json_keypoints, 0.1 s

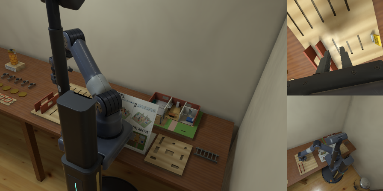R 268 496 124, 3 -1 -100, -15 -99 1, 26. Base. Camera -732 -497 1062, 76 30 -57, 42 -90 8
{"arm": {"points": [264.5, 497.5, 244.0, 271.2, 519.1, 123.9, 264.2, 473.5, 124.2]}, "base": [0.0, 0.0, 0.000]}

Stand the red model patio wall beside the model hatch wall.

{"arm": {"points": [237.1, 541.2, 243.8, 239.8, 564.0, 123.8, 236.6, 518.0, 123.9]}, "base": [0.1, 0.1, 0.000]}
